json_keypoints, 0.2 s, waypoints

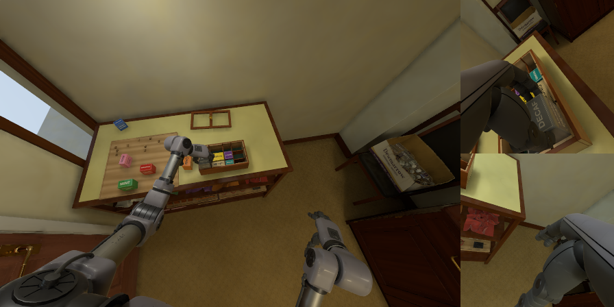R 350 -270 1103, 0 0 -100, 100 0 0, 96, tips 15 -12 123, 26 105 124, 5 106 125, -16 106 122, -40 102 103. L 524 288 985, 0 0 -100, -49 87 0, 55, tips 15 -12 124, 24 -82 125, 5 -82 125, -12 -43 56, -28 -40 51. Base. Camera 221 22 1783, 44 16 -88, 34 -94 0
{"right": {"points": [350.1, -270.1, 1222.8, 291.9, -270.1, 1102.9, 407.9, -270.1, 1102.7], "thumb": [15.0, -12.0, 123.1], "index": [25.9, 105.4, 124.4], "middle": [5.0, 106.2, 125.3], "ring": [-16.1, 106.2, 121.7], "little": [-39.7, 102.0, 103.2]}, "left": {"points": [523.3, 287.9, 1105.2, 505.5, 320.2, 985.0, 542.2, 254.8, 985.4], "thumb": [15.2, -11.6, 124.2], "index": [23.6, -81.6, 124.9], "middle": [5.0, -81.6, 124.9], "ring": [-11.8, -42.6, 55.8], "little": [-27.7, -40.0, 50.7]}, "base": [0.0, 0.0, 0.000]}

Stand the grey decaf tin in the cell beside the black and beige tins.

{"right": {"points": [349.7, -270.0, 1223.6, 291.7, -270.0, 1103.6, 407.7, -270.1, 1103.5], "thumb": [15.0, -11.9, 123.1]}, "left": {"points": [524.4, 288.4, 1087.8, 509.6, 314.3, 967.7, 539.4, 261.6, 967.9], "thumb": [16.4, -29.1, 122.2], "index": [22.7, -73.0, 124.2], "middle": [5.0, -73.2, 123.3], "ring": [-11.6, -42.6, 55.7], "little": [-27.4, -39.7, 50.9]}, "base": [-0.3, 0.2, 0.000]}
